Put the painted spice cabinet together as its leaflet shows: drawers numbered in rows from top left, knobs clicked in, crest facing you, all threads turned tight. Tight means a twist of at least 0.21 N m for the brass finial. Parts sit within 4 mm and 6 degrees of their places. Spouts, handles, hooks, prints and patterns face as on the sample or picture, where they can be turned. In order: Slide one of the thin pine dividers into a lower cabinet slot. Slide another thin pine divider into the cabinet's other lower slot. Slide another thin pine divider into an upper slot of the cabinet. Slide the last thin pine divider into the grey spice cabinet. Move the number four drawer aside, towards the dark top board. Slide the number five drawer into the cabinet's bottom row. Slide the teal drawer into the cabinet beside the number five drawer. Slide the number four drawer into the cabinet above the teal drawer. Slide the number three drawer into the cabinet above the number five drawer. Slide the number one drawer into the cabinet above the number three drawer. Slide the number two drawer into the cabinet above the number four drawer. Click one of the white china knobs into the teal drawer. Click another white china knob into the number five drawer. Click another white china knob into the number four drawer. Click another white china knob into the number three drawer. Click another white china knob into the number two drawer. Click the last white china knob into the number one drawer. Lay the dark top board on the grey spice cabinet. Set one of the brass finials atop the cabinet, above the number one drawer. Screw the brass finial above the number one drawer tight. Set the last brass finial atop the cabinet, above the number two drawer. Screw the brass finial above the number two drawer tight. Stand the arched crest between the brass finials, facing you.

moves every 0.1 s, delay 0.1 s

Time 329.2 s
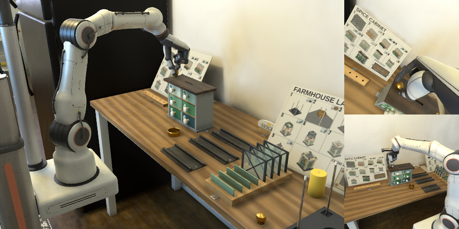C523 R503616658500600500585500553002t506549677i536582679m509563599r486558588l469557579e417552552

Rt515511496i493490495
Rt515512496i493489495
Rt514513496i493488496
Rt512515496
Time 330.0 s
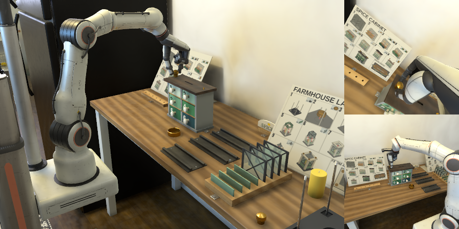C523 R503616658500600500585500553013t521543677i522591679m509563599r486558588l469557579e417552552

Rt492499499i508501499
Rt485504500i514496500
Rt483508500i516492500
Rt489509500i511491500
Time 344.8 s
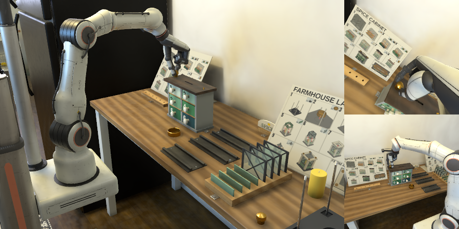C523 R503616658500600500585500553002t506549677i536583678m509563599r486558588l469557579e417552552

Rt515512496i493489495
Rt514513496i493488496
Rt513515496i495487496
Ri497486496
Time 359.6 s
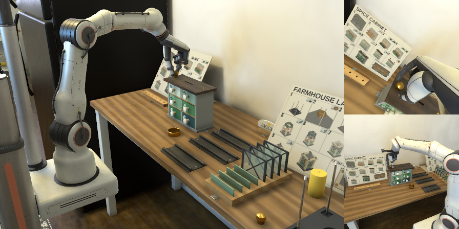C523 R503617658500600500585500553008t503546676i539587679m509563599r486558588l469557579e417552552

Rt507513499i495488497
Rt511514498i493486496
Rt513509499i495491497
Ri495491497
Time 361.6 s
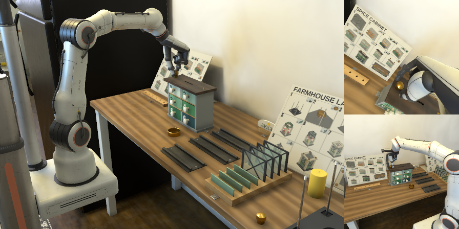C523 R503617658500600500585500553006t501547677i541586679m509563599r486558588l469557579e417552552

Rt511514498i493486496
Rt513509500i494490497
Rt513508499
Rt513508499i494492497
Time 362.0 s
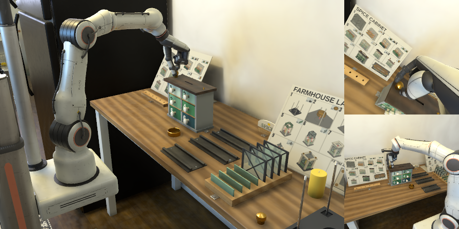C523 R503617658500600500585500553000t505552677i538581678m509563599r486558588l469557579e417552552

Rt513508498i493491496
Rt514509497i492491495
Rt515510496i493490495
Rt514512496i493488495
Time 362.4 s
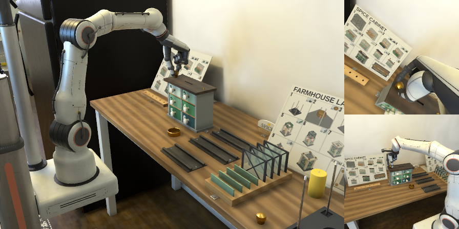C523 R503617658500600500585500553006t510547677i532586678m509563599r486558588l469557579e417552552

Rt513514496i494487496
Rt511515496i495486496
Rt504499500i496500500
Rt501497499i498502499
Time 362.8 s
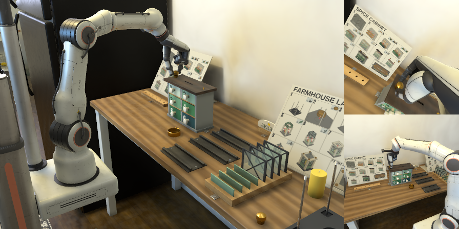C523 R503617658500600500585500553010t521544677i522590679m509563599r486558588l469557579e417552552

Rt500495499i500504499
Rt497497499i503503499
Rt490500500i510500500
Rt484505500i515495500
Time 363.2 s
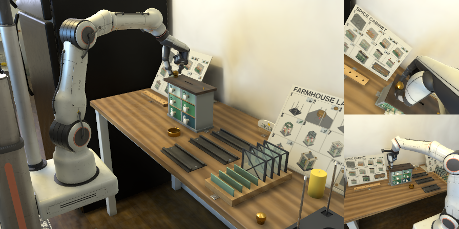C523 R503617658500600500585500553017t519540676i524593678m509563599r486558588l469557579e417552552

Rt483509500i516491500
Rt490509500i509491500
Rt500511500i500490499
Rt509513499i494487497
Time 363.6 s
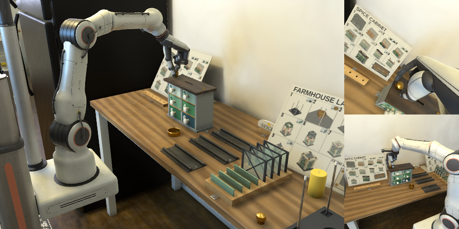C523 R503617658500600500585500553005t501548676i541585678m509563599r486558588l469557579e417552552

Rt512514498i493486496
Rt513508499i495491497
Rt513508499i495491497
R500500499t514508498i494492496
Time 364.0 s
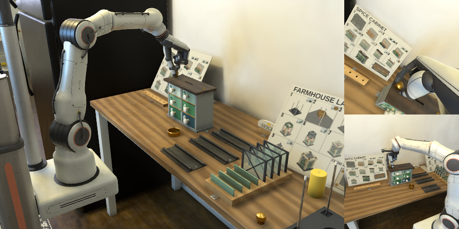C523 R503617658500600500585500553000t505551677i538581678m509563599r486558588l469557579e417552552

Rt514509497i493491496
Rt515510497i492491496
Rt515512496i492490495
Rt514513496i493488496
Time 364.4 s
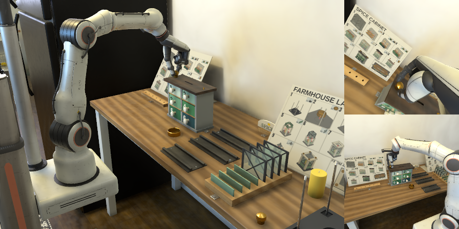C523 R503617658500600500585500553006t510547677i532585678m509563599r486558588l469557579e417552552

Rt513514495i495487495
Ri497486496
Rt503499500i497502500
Rt501496500i499505500
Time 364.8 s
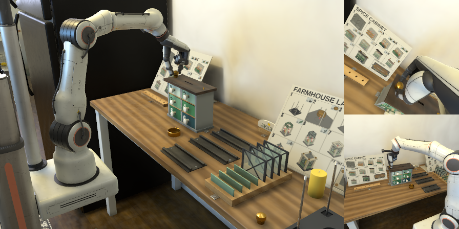C523 R503617658500600500585500553011t521544677i523589678m509563599r486558588l469557579e417552552

Rt499496500i501504500
Rt493498500i507501500
Rt485503500i513497500
Rt482508500i516493500
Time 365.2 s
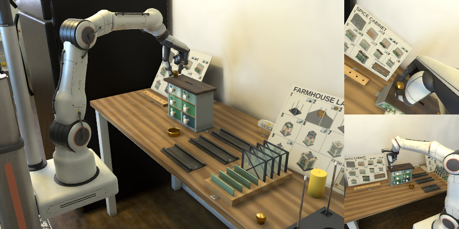C523 R503617658500600500585500553016t517540677i527593678m509563599r486558588l469557579e417552552

Rt487510500i512491500
Rt497510499i504491499
Rt506512498i496488497
Rt511513498i493486496
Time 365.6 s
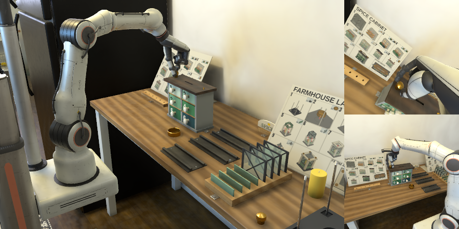C523 R503617658500600500585500553000t502551676i540582678m509563599r486558588l469557579e417552552

Rt513509499i495490497
Ri495491497
Rt513508499i494492497
Rt514509498i493491496
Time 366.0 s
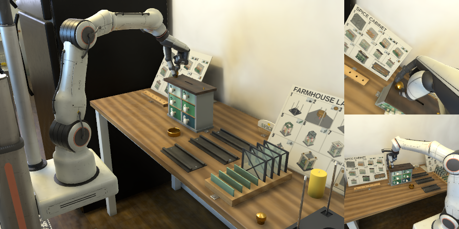C523 R503617658500600500585500553000t505550677i537582678m509563599r486558588l469557579e417552552

Rt515510497i493491496
Rt515511496i492490495
Rt515513495i493489495
Rt513514495i494487495
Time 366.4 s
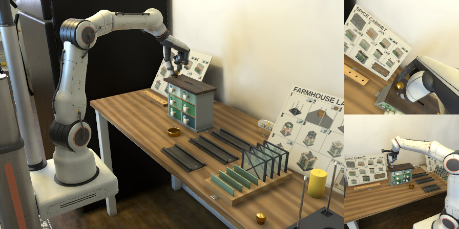C523 R503617658500600500585500553008t513545677i529587678m509563599r486558588l469557579e417552552

Rt511515496i496486496
Rt504499500i497501500
Rt502497500i499504500
Rt500496500i500504500
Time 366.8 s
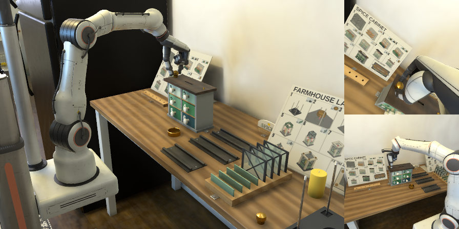C523 R503617658500600500585500553012t521543677i522590679m509563599r486558588l469557579e417552552

Rt496497500i504502500
Rt489500500i511499500
Rt483506500i516494500
Rt484509500i515491500
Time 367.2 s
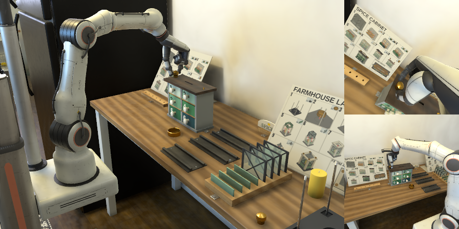C523 R503617658500600500585500553017t516540677i527593678m509563599r486558588l469557579e417552552

Rt492510499i507491499
Rt503512499i499489498
Rt510514498i493487496
Rt511513498i493487496
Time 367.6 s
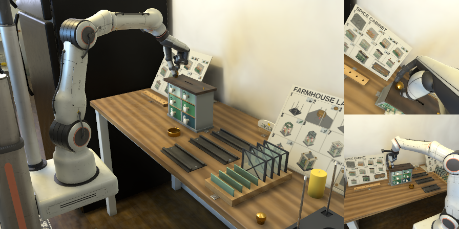C523 R503617658500600500585500553000t502551676i540581678m509563599r486558588l469557579e417552552

Rt512509499i494491497
Rt513508499i494491497
Rt514508498i494492496
Rt515509497i493491496
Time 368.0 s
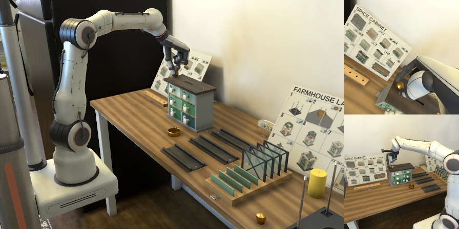C523 R503617659500600500585500553001t505550677i536582678m509563599r486558588l469557579e417552552

Rt516510497i493491496
Rt516511497i492490496
Rt516513496i493489496
Rt515514496i494488496
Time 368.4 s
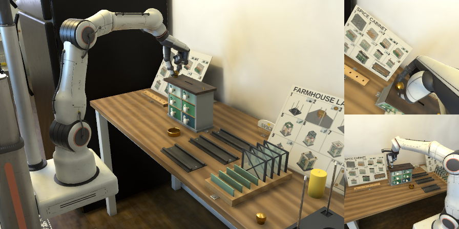C523 R503617659500600500584500554007t510546676i530586678m509563599r486558588l469557579e417552552

Rt514515496
Rt508510497i499491497
Rt506501499i499500499
Rt505495500i499505500
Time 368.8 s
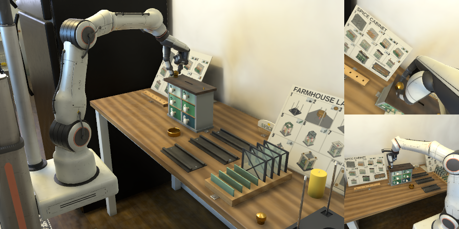C523 R503617659500600500584500554010t516544676i523589678m509563599r486558588l469557579e417552552

hold
hold
hold
hold
hold
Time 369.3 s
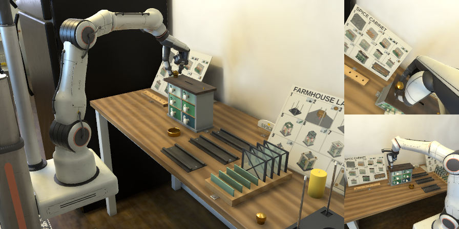C523 R503617658500600500585500553017t521540676i522593678m509563599r486558588l469557579e417552552

Rm500500503r500499502l500499501
Rm500498506r500500503l500500502
Rr500500503l500500502
R500499498m500500503r500500503l501500502
R501499498m500501502l501500502
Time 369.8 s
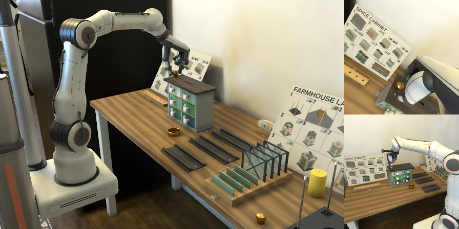C523 R503617658500600500585500553017t521539676i522594679m509561604r486558591l469557581e417552552

R502499498r500499502
Rl500499502
hold
hold
Rt501505500i500493499l501499501
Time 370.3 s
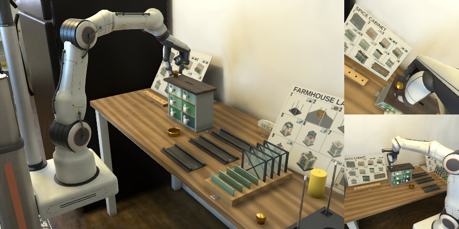C523 R503617658500600500585500553017t521539676i522594679m509562606r486557594l469556584e417552552

Rt501510500
Ri500494500
Rt501505499i501494499m499500499
Rt502517494i503480493m500500496r500501496l500501497
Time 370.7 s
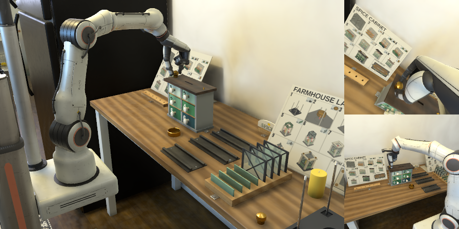C523 R503617658500600500585500553012t521543677i522590679m509562606r486557594l470555585e417552552

Rt503531488i505468487m500499495r500500496l501500496
Rt504535486i506466485m500500495r500500496l501501496
Rt504536486i507465485m500500495r500500496l501501496
Ri506465486m500500495r500500496
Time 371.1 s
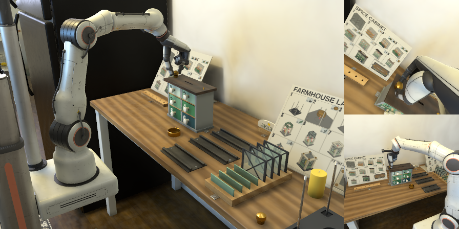C523 R503617658500600500585500553010t521544676i522588678m509562600r486557589l470556580e417552552

Rm500500496r500501496l500501497
Rt503530490i505471489m500500496r500501496l500501497
R498499501500503500500t502531489i496471488m500500496r500501496l500501497
R499499501500508500500t505534488i497468486m500500496r499501496l500501497
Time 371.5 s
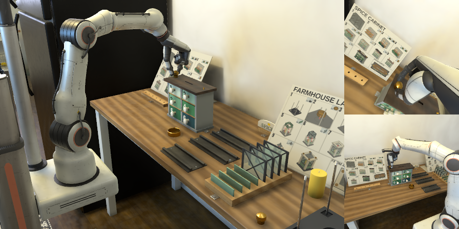C523 R503617658500600500585500552009t520544676i529587678m509562594r486558584l470558576e417552552

R500498498500512500500t510536487i502466485m500501496r499501497l500501497
R500498498500514500500r499501497
R500499500499514500500t511536487i496466485m500502498r500502498l500501498
R501498496499514500500i505466486
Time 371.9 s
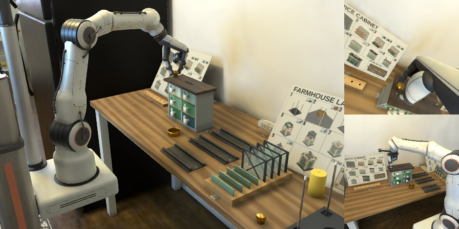C523 R503617659500600500593500537009t516544676i522587678m509563590r486559580l469559573e417552554

R501498496500514500500
R500499500500514500500t510536486i496466485r499501499
R501499500499514499500t512536485i487473486
R503498498499514499500t508531488i488479489
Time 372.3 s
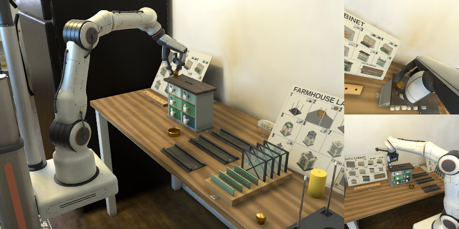C523 R502617658499600501598501519003t516547676i539578676m509564589r486560579l469560572e418553558

R505499492498514500500t506528489i497475488r500501500
R503498487499515500500t497520492i502474489
R501496485499513500500t497516494
R501497486498509500500
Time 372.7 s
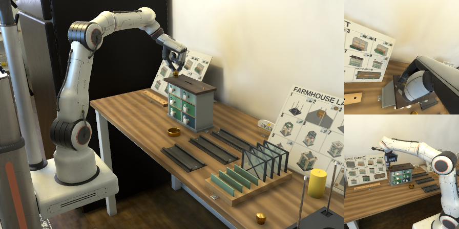C523 R503617662500600501600500499000t529561671i526577675m509564589r486561579l469560572e420556564

R501498487498507500500t495515495i500478491
R501498486499507500500t494510497i499484494
R501498485499506500500t494506498i499488495
R499498497500500500500t495503500i501493498
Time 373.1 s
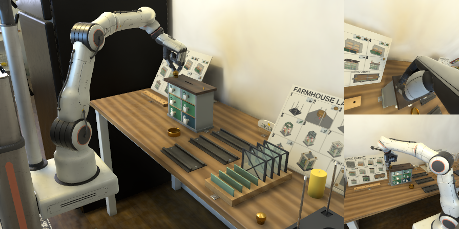C523 R503617662500600502599500489000t528560673i524576676m509564589r486561579l469560572e421557566

R499498497500498500500
R499498495
Ri501490497
Ri501492497
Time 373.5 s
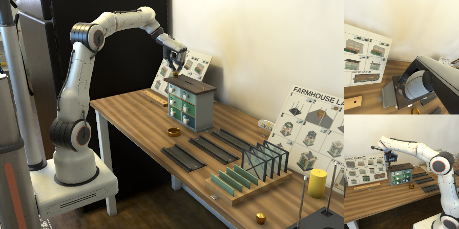C523 R503617662500600502600500490000t527560674i524577677m509564589r486561579l469560572e421557567

R500499499500500500500t496502499i500494497
hold
R499499498t496502499
hold
R500499499i501494498
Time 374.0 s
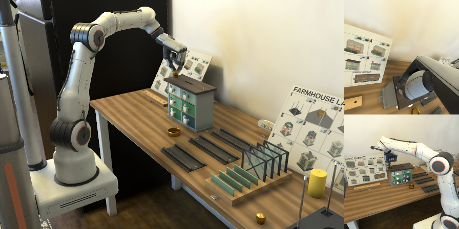C523 R503617663500600502600500490000t526560674i523577676m509564589r486561579l469560572e421557567

hold
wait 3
Rt497500499i500496498m500500501r500500501l500499501
Rt496491501i499505500m500497505r501498505l500499502
Rt496481503i498515502m499498511r501496511l500498506
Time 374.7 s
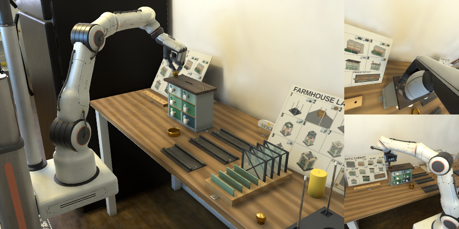C523 R503617663500600502600500490000t525559674i523577676m509564590r486561580l468559572e422558568

Rt497479503i498519502m499499512r500498508l501497511
Rt499485502m499500509r500499504
Rm500499505r499500503l501499505
Rt500498500m500500503l501500502
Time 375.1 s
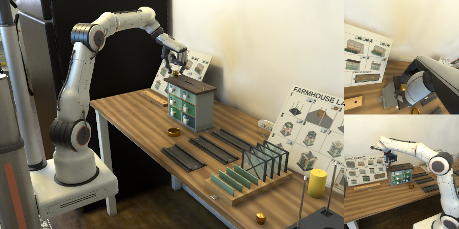C523 R503617663500600502600500490020t521537677i522595678m509562604r486558589l469556583e422558568

Rr499500503
Rr500500503
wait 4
R499498497
hold
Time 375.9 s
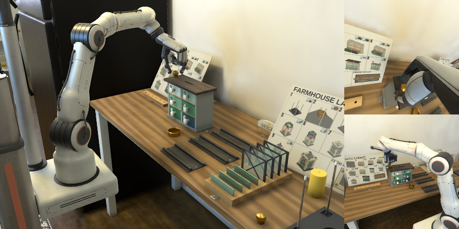C523 R503617663500600502600500490021t521537677i522597678m509562605r486557594l470556585e422558568

hold
R500499499499501500500
hold
R500500498500499500500
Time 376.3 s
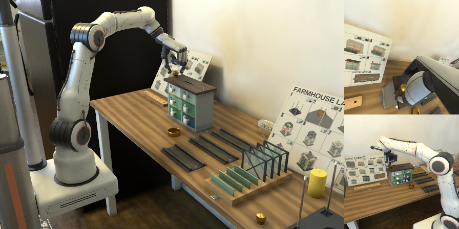C523 R503617663500600502600500490021t521537677i522597678m509562605r486557594l470556585e422558568

R500499494500493500500
R499499491500487500500
R499498491500483500500
R500499494500483499500
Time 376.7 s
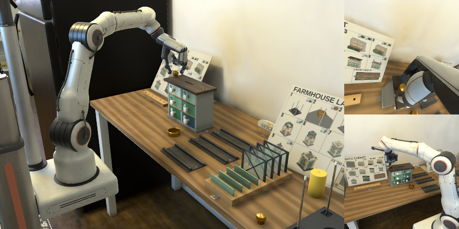C523 R503617661500600501600500500021t521537677i522597678m509562605r486557594l470556585e420556564

R500499495500483499500
R500499494500483500500
R500498494501483500500
R500498494501483500500
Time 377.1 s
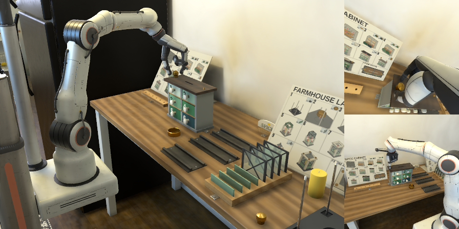C523 R503617660500600500597500523021t521537677i522597678m509562606r486557594l470556585e418553557

R500499494500482500500m499500500
R500499494500483500500
R500499496501490500500
R500498497501497500500i501500500
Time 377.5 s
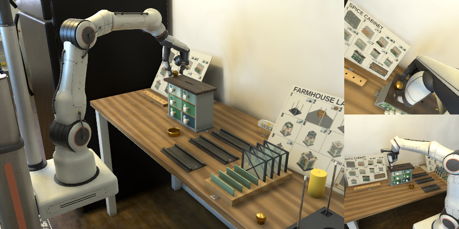C523 R503617657500600499586500551021t521537677i522597678m508562605r486557594l470556585e417552552

hold
hold
R499500501
R499499503
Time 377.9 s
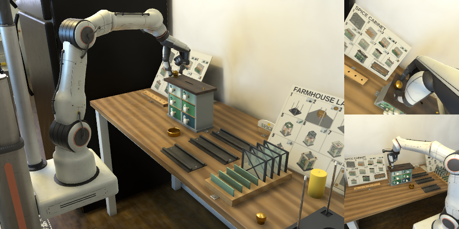C523 R503617657500600500585500553021t521537677i523596678m508562606r486557594l470556585e417551551

hold
R500499500
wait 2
Rt500503500i499499500
Rt500508500i499494500
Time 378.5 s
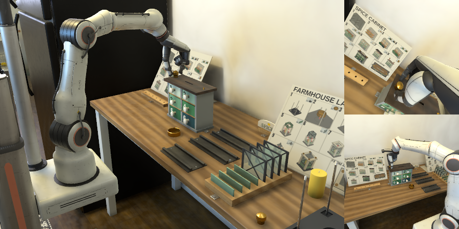C523 R503617658500600500585500553021t521537677i523596678m508562606r486557594l470556585e417552552

Rt500512500i500490500
Ri501489500
Rt501506498i501496498m499500499r500500499l501500499
Rt502519493i503484493m500500496r500500496l501500497
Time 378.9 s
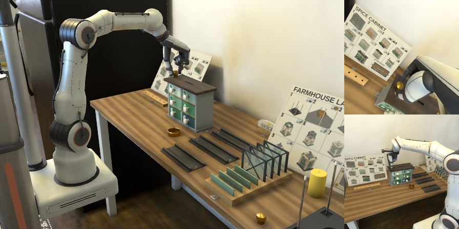C523 R503617658500600500585500553011t521543678i523590679m508562605r486557594l470556584e417552552

Rt504532487i505472487m500500495l501500496
Rt504533487i504470488m501500495r500500496
Rt503534487i503469488m501500496r500500496l501501496
Ri501469488m501500496r500500496
